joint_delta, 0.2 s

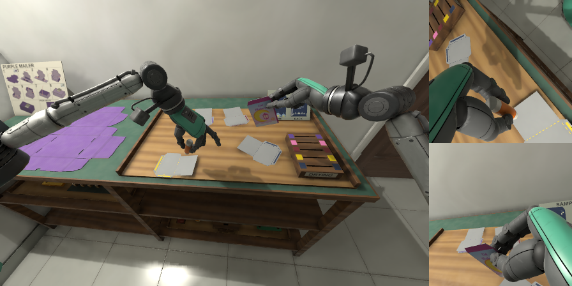R joints 55 24 -28 105 55 -55 52, 611 12 984, 5 84 -54, 98 6 19, 0, tips 15 39 123, 23 49 125, 6 49 124, -10 43 55, -22 42 51. L joints 90 65 -68 111 94 -83 -40, 487 232 880, 8 34 -94, -12 94 33, 12, tips 15 -31 124, 21 -59 127, 4 -58 126, -20 -135 106, -20 -37 55. Torso joints 158. Base. Head 18 29. Camera 191 28 1204, 69 27 -67, 30 -95 -7

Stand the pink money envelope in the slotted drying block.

R535488529380657487401500t505534482i494481490m498479485r500500500l501499500 L489514499517490564500488t501488497i499508497m500505498r500500500l500501501 B500500500
